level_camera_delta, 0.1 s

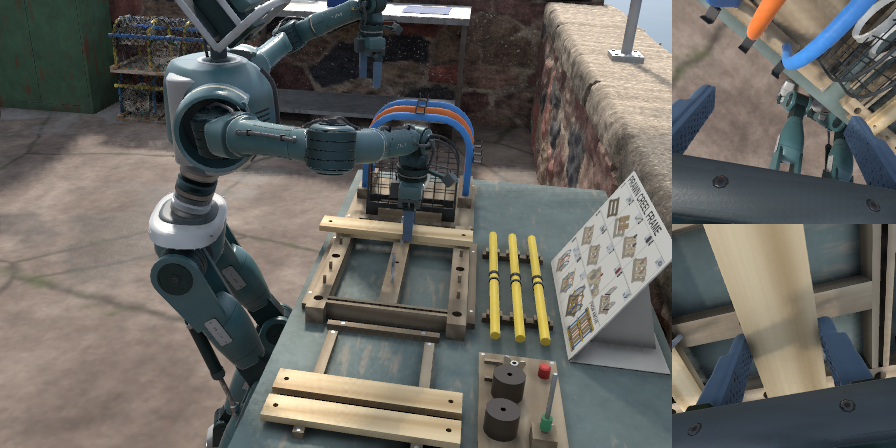R 174 669 1390, 0 100 0, -19 0 -98, 55. L 103 468 1953, 0 100 -1, 28 0 -96, 110. Base. Camera 826, 1 43 90, 100 -2 0

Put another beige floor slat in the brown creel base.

R509498552500500500490 L500499500500500500500 B500500500
